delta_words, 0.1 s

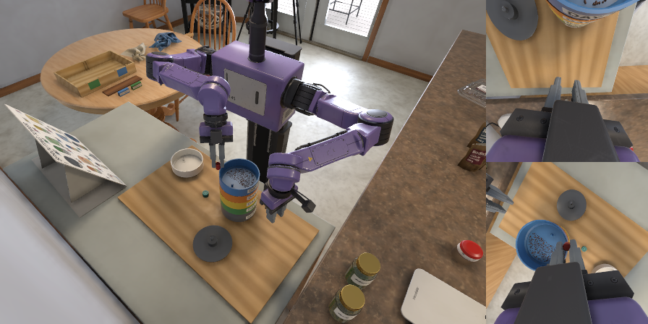R -64 626 576, 3 92 -40, -100 0 -8, 14. L 110 709 446, 0 100 1, 79 0 62, 24. Base. Camera 878, 1 73 68, 100 -2 0

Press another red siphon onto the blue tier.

R right 37 down 7 near 19 cw 7 close 14 L right 28 down 34 near 16 ccw 2 B500500500
